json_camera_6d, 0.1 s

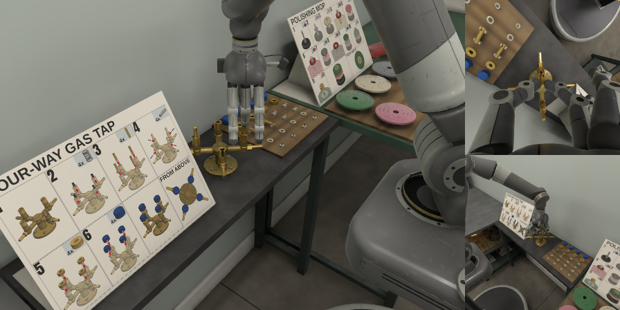R 30 -98 1065, 1 83 56, 2 56 -83, 4, tips 0 -16 175, 30 95 176, 0 12 177, -30 104 173. Base. Camera 727, 0 -79 -61
{"arm": {"position": [0.030, -0.098, 1.065], "rotation": [1.000, -0.019, 0.015, 0.024, 0.560, -0.828], "gripper": 0.004, "thumb": [0.000, -0.016, 0.175], "index": [0.030, 0.095, 0.176], "middle": [0.000, 0.012, 0.177], "ring": [-0.030, 0.104, 0.173]}, "base": [0.000, 0.000, 0.000]}

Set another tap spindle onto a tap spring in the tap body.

{"arm": {"position": [0.028, -0.104, 1.063], "rotation": [0.998, -0.041, 0.043, 0.058, 0.559, -0.827], "gripper": 0.000, "thumb": [0.000, -0.004, 0.171], "index": [0.030, 0.095, 0.176], "middle": [0.000, -0.006, 0.170], "ring": [-0.030, 0.108, 0.170]}, "base": [0.000, 0.000, -0.001]}
